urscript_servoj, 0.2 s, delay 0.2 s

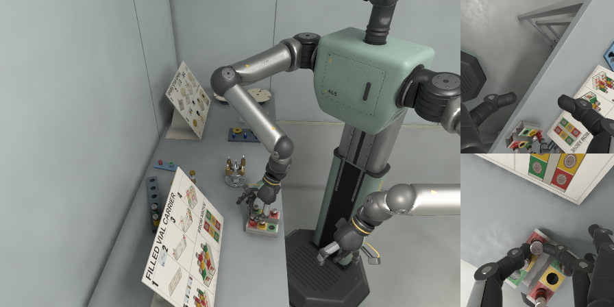R joints 88 11 -122 110 -69 -35 -68, 465 -66 930, 38 -8 -92, -21 -98 0, 12, tips 0 -16 144, 23 78 145, 0 14 146, -23 78 145. L joints 73 70 -102 131 -44 -35 -59, 452 237 983, 43 -18 -88, 87 -18 46, 54, tips 0 37 133, 23 -102 129, 0 -35 134, -23 -103 129. Torso joints 879. Base. Camera 1001 470 1808, -49 -61 -62, -77 63 -1
servoj([1.5285, 0.1956, -2.1223, 1.9268, -1.2030, -0.6092, -1.1821]) # right
rq_move(230) # right
set_thumb([0.000, -0.016, 0.144]) # right
set_index([0.023, 0.078, 0.145]) # right
set_middle([0.000, 0.014, 0.146]) # right
set_ring([-0.023, 0.078, 0.145]) # right
servoj([1.2791, 1.2175, -1.7719, 2.2783, -0.7736, -0.6179, -1.0295]) # left
rq_move(146) # left
set_thumb([0.000, 0.037, 0.133]) # left
set_index([0.023, -0.102, 0.129]) # left
set_middle([0.000, -0.035, 0.134]) # left
set_ring([-0.023, -0.103, 0.129]) # left
set_torso([0.879])
set_base([0.000, 0.000, 0.0000])

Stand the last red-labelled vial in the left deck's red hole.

servoj([1.4917, 0.1893, -2.1439, 1.8889, -1.1659, -0.6383, -1.2139]) # right
rq_move(255) # right
set_thumb([0.000, -0.005, 0.140]) # right
set_middle([0.000, -0.003, 0.138]) # right
rq_move(145) # left
set_ring([-0.023, -0.102, 0.129]) # left
set_base([0.000, 0.000, -0.0001])
